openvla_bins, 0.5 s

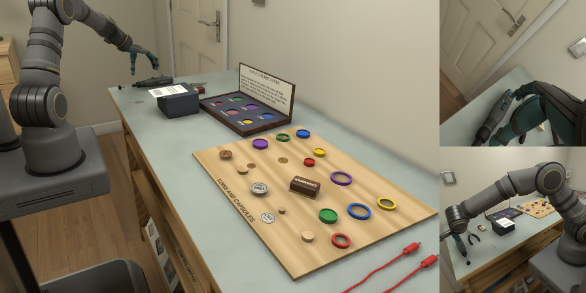R -298 -303 1296, 9 84 54, 86 -34 38, 78, tips 13 -7 104, 18 82 105, 3 85 105. Base. Camera 456, 0 -87 -50

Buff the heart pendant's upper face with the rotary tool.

134 126 129 122 66 93 141 128 137 128 128 120 128 128 119 128 128 128 128
